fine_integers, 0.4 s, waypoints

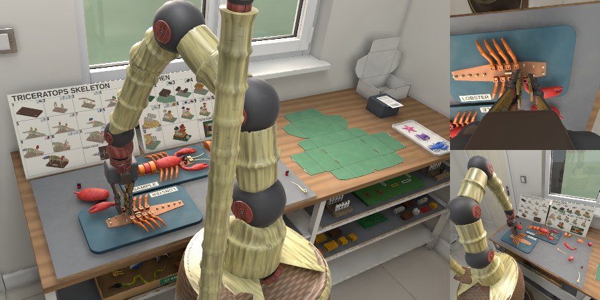R 491 74 70, 0 0 -100, 29 96 0, 12. Base. Camera -407 604 1000, 56 -61 -56, -69 -72 9
49107,7355,6953,4657,31047,3,1193,0,0,0

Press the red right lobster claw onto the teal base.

49107,7355,6153,4653,31042,13,1,17,8,0
